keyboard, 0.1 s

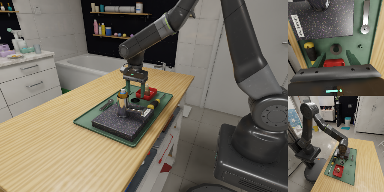R -34 358 707, 0 100 0, -89 0 45, 68. Base. Camera 419, 1 47 88, 100 -3 0

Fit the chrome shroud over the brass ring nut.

> f6
